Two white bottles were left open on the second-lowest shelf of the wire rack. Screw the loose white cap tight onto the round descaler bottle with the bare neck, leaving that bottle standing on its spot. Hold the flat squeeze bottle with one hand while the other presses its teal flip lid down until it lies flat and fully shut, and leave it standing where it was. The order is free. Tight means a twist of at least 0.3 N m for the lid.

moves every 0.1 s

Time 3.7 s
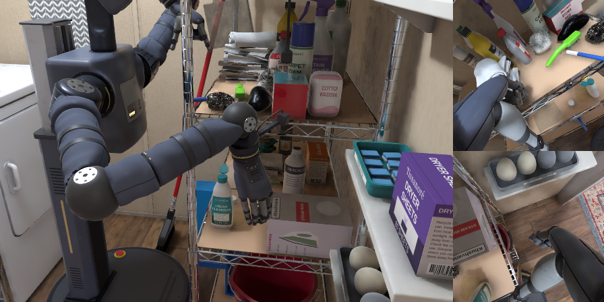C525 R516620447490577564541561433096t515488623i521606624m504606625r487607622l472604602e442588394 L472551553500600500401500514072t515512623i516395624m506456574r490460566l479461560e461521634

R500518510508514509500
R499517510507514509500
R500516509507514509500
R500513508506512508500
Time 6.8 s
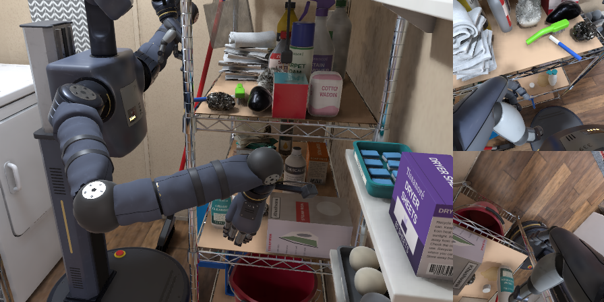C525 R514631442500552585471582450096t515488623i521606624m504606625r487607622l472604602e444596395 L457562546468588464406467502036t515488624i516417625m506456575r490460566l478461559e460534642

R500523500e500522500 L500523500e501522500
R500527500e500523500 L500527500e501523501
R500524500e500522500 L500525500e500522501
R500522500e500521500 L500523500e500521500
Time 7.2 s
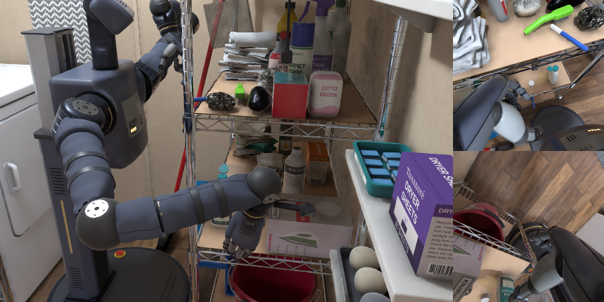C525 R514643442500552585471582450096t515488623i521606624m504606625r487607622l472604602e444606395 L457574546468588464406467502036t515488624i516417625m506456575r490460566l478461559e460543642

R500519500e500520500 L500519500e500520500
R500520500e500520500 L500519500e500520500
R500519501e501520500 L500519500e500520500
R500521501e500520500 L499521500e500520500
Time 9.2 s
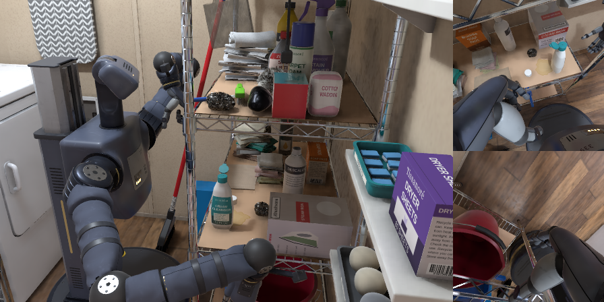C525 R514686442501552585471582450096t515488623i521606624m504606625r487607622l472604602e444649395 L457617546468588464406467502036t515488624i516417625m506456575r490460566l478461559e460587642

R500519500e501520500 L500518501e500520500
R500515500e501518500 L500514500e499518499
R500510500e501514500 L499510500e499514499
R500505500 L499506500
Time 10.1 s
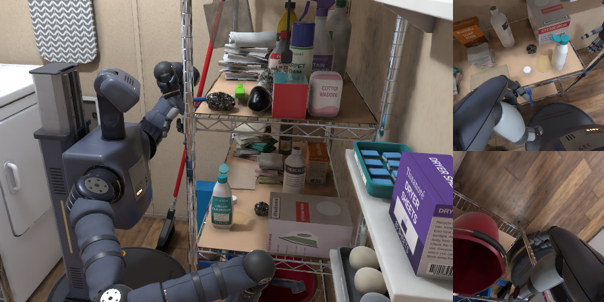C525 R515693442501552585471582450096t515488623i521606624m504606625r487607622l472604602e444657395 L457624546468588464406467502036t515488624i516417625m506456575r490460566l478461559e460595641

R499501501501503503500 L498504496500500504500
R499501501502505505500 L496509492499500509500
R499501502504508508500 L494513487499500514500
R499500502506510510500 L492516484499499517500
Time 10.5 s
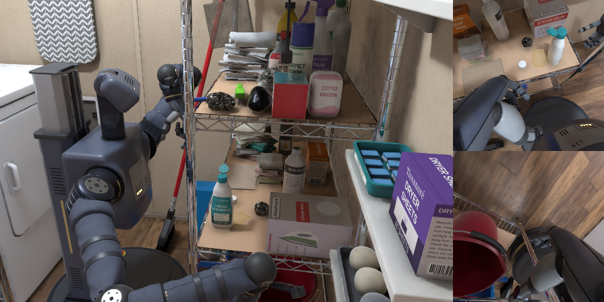C525 R514693443503550587462581455096t515488623i521606624m504606625r487607622l472604602e444658396 L455627543458583463410456502036t515488624i516417625m506456575r490460566l478461559e463595640

R500499502506510510500 L491516483498499518500
R500499502506510510500 L492515484498499518500
R500499503506510510500 L492515484498499519500e514504493
R500500503507511510500 L493514484497498519500e514506492
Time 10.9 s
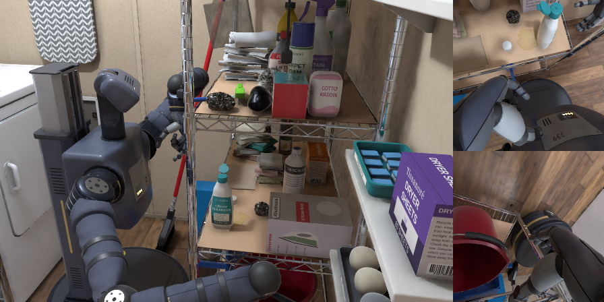C525 R514692444510543590444577469096t515488623i521606624m504606625r487607622l472604602e445659397 L451633536438568461426433503036t515488624i516417625m506456575r490460566l478461559e470596635

R501499503507510511500 L494512485497497518500
R502498502506510511500 L495510486497497518500
R502498502506510510500 L496509487496497518500
R501498502506510510500 L496508487496496518500
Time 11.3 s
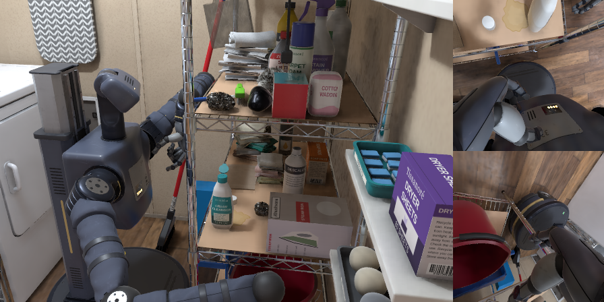C525 R515692445516537591430570484096t515488623i521606624m504606625r487607622l472604602e446661397 L448637530425550456443418503036t515488624i516417625m506456575r490460566l478461559e477601632

R502498502506510511500 L498506488496495517500
R503498502507510511500 L500504489495494517500
R503498502507510510500 L501502489495494517500e506515503
R503497502506510510500 L502501490495494517500e505515503
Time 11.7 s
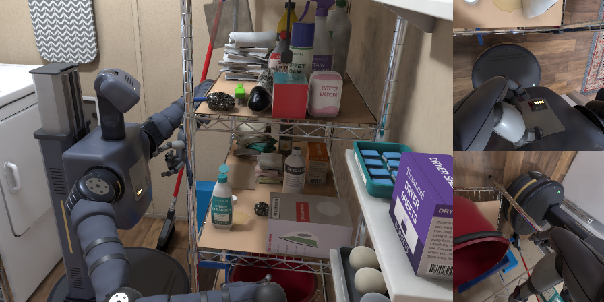C525 R517691446526532591418557503096t515488623i521606624m504606625r487607622l472604602e446662398 L447638524419523446469405507036t515488624i516417625m506456575r490460566l478461559e481607632

R503497501506510511500 L504498491495493517500
R504497501506510511500 L506497492494493516500
R504497501506510511500 L507496493494492516500
R504497501507510511500 L507495493494492516500
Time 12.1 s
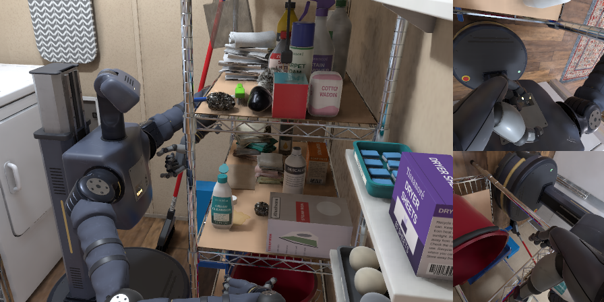C525 R519689446534529589411542520096t515488623i521606624m504606625r487607622l472604602e446663399 L450636520423498437492401513036t515488624i516417625m506456575r490460566l478461559e483615634

R505498500507510511500 L509494494494492516500
R505498500506509510500 L510492495494492516500
R505497500506509510500 L511491495495491516500
R506497500506510511500 L512491496495491515500
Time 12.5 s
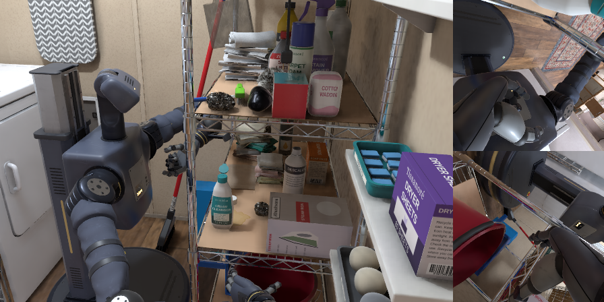C525 R521688446541527587410527534096t515488623i521606624m504606625r487607622l472604602e446665399 L454632517432478430510403521036t515488624i516417625m506456575r490460566l478461559e482623637

R506498500506510511500 L513490497494491515500e495513507
R506498500506509511500 L514490497494491515500e495511507
R506498499505508509500 L512492498495492513500
R504498499504506506500 L509494499497494509500
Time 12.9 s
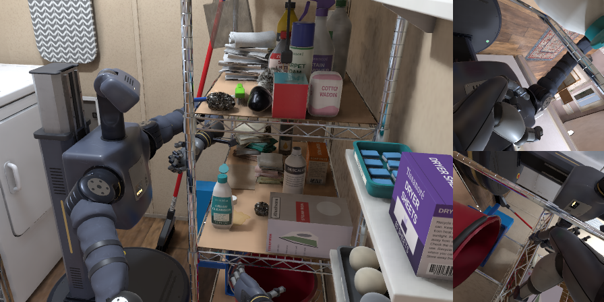C525 R524687446549528582413507550096t515488623i521606624m504606625r487607622l472604602e446666399 L461627516451457424529410532036t515488624i516417625m506456575r490460566l478461559e481628640

R502499499502504503500 L505497500498497505500
L501499500
R500500500500500500500
hold
L500499500i500501500
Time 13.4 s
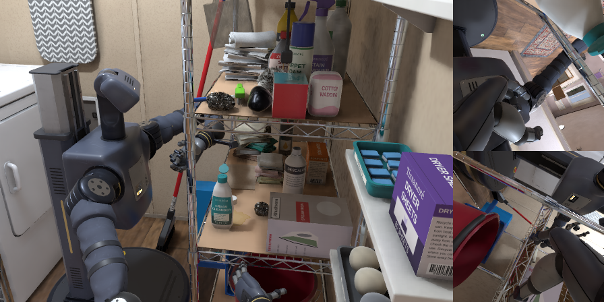C525 R525687445551528581415503553096t515488623i521606624m504606625r487607622l472604602e445666399 L462626515455454424532412534036t515488624i516417625m506456575r490460566l478461559e480629641

L504497501498498502500t500495500i500506500m500500499
L508495502495496505500t499500500i500501500
L512493503493494509500t500494500i500505500
L516491504491492511500t500501500i500498500
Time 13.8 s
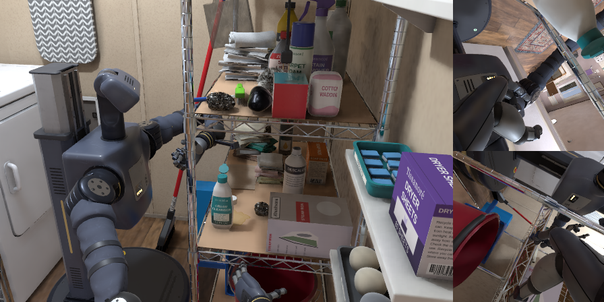C525 R525687446551528581415504552096t515488623i521606624m504606625r487607622l472604602e445666399 L465624516462446425536417542033t515486624i516421625m506456574r490460566l478461559e479632642

L518490504490492511500t500501500i499499500
L518490504490492511500
L519490504490491512500
L519491505490491512500
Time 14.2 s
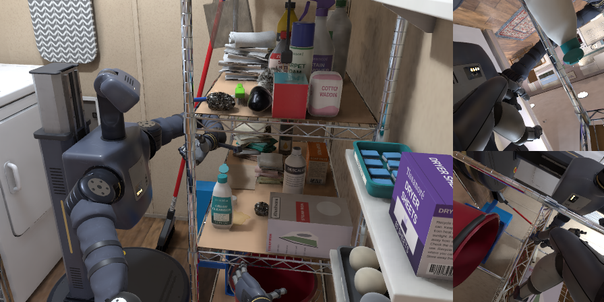C525 R525687446551528581415504552096t515488623i521606624m504606625r487607622l472604602e445666399 L474619518482431430543431558034t515487624i515420625m506456574r490460566l478461559e476640645

L520491505491492512500
L521491505491492513500
L521492505491492513500
L521493505491492513500e497519499
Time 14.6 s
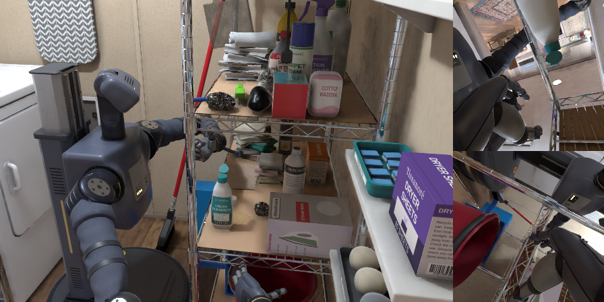C525 R525687446551528581415504552096t515488623i521606624m504606625r487607622l472604602e445666399 L484614521503420439546448571034t515487624i515420625m506456574r490460566l478461559e474649645

L522493505491492513500
L523494505492493514500
L523496506493493514500
L523497507493493514500
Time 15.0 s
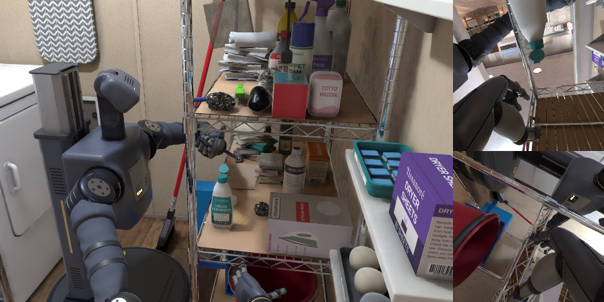C525 R525687446551528581415504552096t515488623i521606624m504606625r487607622l472604602e445666399 L493612523523417449547464580034t515487624i515420625m506456574r490460566l478461559e473658644

L523499507493493515500
L523502507494494516500
L523505507495495516500
L522507506496495516500
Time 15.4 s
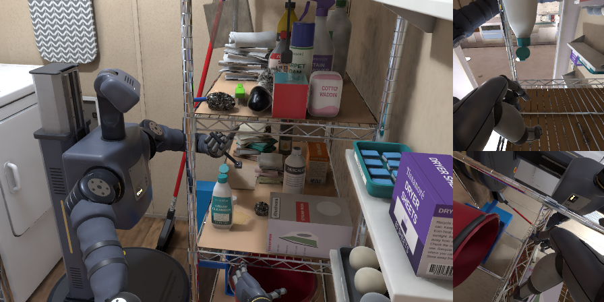C525 R525687446551528581415504552096t515488623i521606624m504606625r487607622l472604602e445666399 L504612527545420460545482587034t515487624i515420625m506456574r490460566l478461559e470671640

L522510505498496517500
L521513505499497517500
L518516504501498517500
L516518504502499517500e486536476
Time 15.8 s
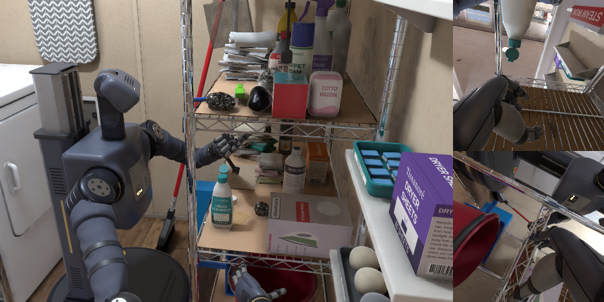C525 R525687446551528581415504552096t515488623i521606624m504606625r487607622l472604602e445666399 L515618529567435465543496590034t515487624i515420625m506456574r490460566l478461559e466686633

L514519503503499517500e487530478
L512520502504500517500e490521483
L509520502506501516500e494512491
L507520502507502516500e497505497
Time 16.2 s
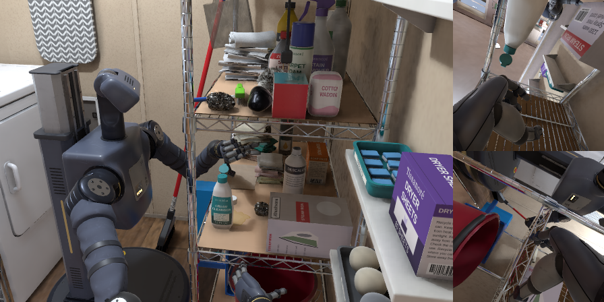C525 R525687446551528581415504552096t515488623i521606624m504606625r487607622l472604602e445666399 L520628530581456461544501590034t515487624i515420625m506456574r490460566l478461559e461695626

L504519501507502516500e499499502
L502519501507502516500e501495506
L500519502508503515500e502492509
L498519502509503514500e503489511
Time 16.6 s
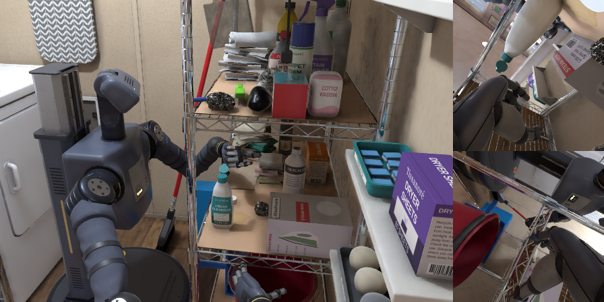C525 R525687446551528581415504552096t515488623i521606624m504606625r487607622l472604602e445666399 L522637531587480455547502588034t515487624i515420625m506456574r490460566l478461559e461693628

L496519502509504514500e503486512
L493519502509505514500e502485513
L492519504510505514500e502484513
L490519504510505514500
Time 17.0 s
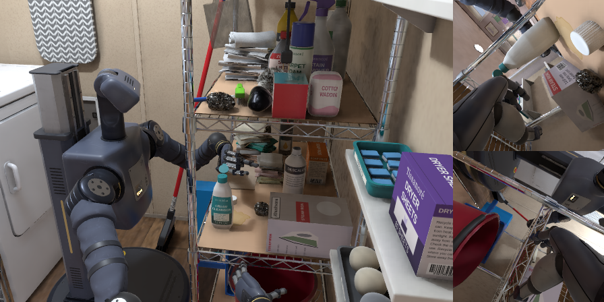C525 R525687445551528581415504553096t515488623i521606624m504606625r487607622l472604602e445666399 L519646531585504448552501585034t515487624i515420625m506456574r490460566l478461559e462687634

L489518505510505513500
L487519505510505513500
L485519506510506513500
L484519506510506513500
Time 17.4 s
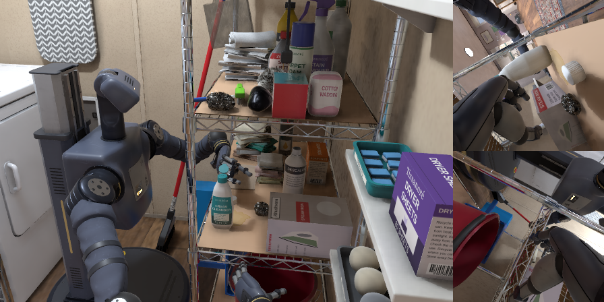C525 R525687445551528581415504552096t515488623i521606624m504606625r487607622l472604602e445666399 L514654533579525445557500582034t515487624i515420625m506456574r490460566l478461559e462681639

L484520507510507513500
L484520508510507512500
L486516507508505510500
L489511505506504508500
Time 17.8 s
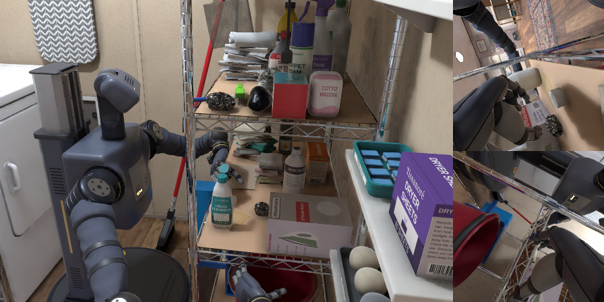C525 R525687446551528581415504552096t515488623i521606624m504606625r487607622l472604602e445666399 L506664536566548443565500576034t515487624i515420625m506456574r490460566l478461559e461677642

L494506503504503505500
hold
hold
hold
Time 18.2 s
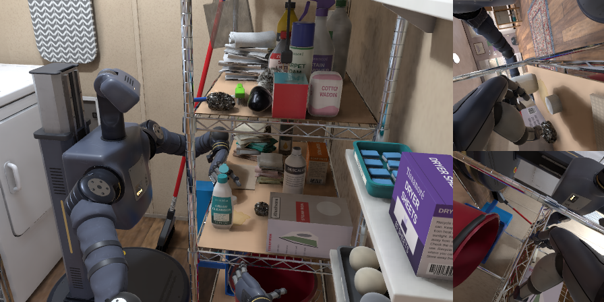C525 R525687446551528581415504552096t515488623i521606624m504606625r487607622l472604602e445666399 L504666537563553443567500574034t515487624i515420625m506456574r490460566l478461559e462676642

L500507499
L499514499
L499520500
L499522501
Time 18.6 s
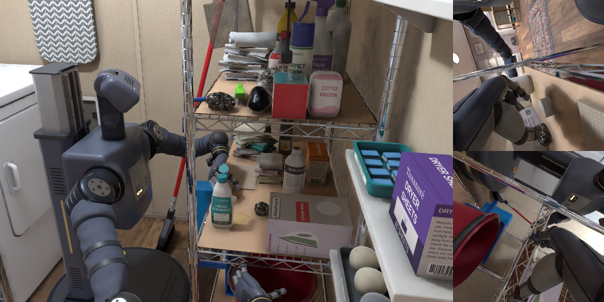C525 R525687446551528581415504552096t515488623i521606624m504606625r487607622l472604602e445666399 L504670537563553443567500574034t515487624i515420625m506456574r490460566l478461559e459678643

L500520501
L500514500
L500507500
L500502500
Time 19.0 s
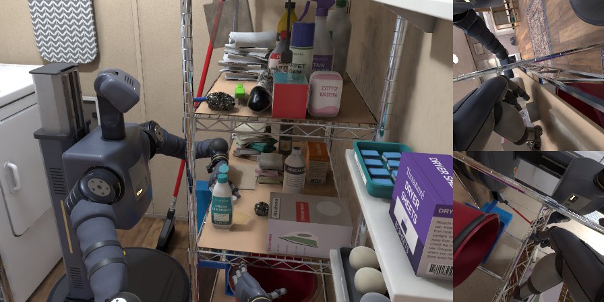C525 R525687446551528581415504552096t515488623i521606624m504606625r487607622l472604602e445666399 L504677537563553443567500574034t515487624i515420625m506456574r490460566l478461559e455680643

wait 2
Lt500495500i500505500
hold
Lt500495500i500505500
Lt500496500i500505500
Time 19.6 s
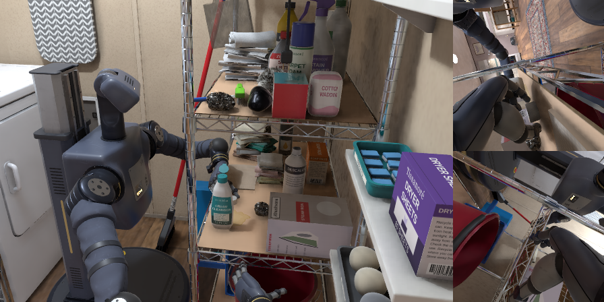C525 R525687446551528581415504552096t515488623i521606624m504606625r487607622l472604602e445666399 L504677537563553443567500574027t515482624i515424625m506456574r490460566l478461559e455680643

Lt500496500i500505500
Lt500496500i500505500m500500501
Lt500496500i500505500
Lt500496500i500505500
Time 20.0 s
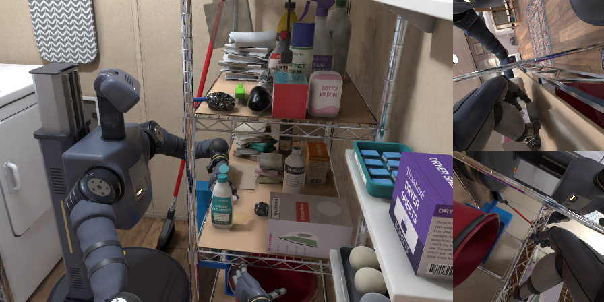C525 R525687446551528581415504552096t515488623i521606624m504606625r487607622l472604602e445666399 L504677537563553443567500574020t515478624i515429625m506457574r490460566l478461559e455680643

Lt500496500i500505500
Lt500496499i501505499m500500499
Lt501488497i502513497m500500497r500499498l500500498
Lt502480495i503520494r500500497l501500497
Lt502478494i503520494m500500497r500500497
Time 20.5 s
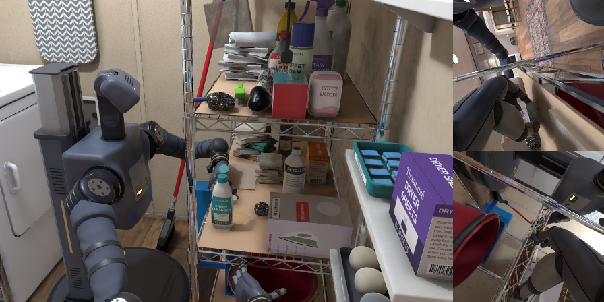C525 R525687446551528581415504552096t515488623i521606624m504606625r487607622l472604602e445666399 L504677537563553443567500574018t515477624i515432625m506457573r490460565l478461558e455680643

Lt502477494i503521493m500500497r500500497l501499497
Lm500500497r500500497
Lt502478494m500500497l500499498
Lm500500497r500500497l500500498
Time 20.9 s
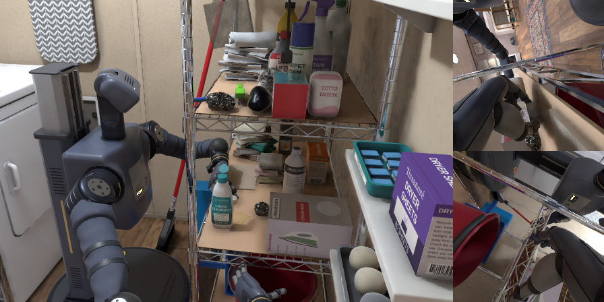C525 R525687446551528581415504552096t515488623i521606624m504606625r487607622l472604602e445666399 L504677537563553443567500574017t515476624i516432625m506456569r490460561l479460555e455680643

R500499500 L500499500
R500494500e500494500 L500495500m500500497r500499497l500499498e499495500
R500488500e500487500 L500489500e499489500
R500482500e500481500 L499483500e499482500
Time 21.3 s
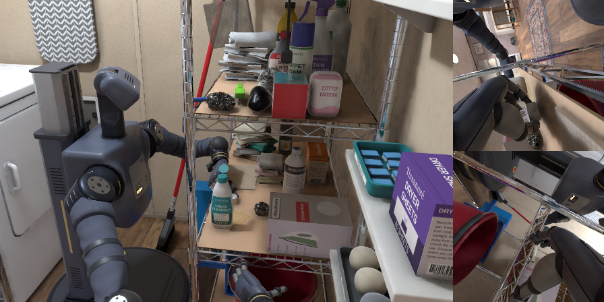C525 R525685446551528581415503552096t515488623i521606624m504606625r487607622l472604602e445663399 L504676537563553443567500574017t515476624i516432625m506456566r490460558l479459553e455677643

R500479500e500479500 L499478500m500499498r500499499l500499499e500479500
R500474500e500476499 L500473500e502476500
R499473500e500476499 L500472500e503476500
R500475500e500477500 L500476500t503478494m500499499r499499499e501478500
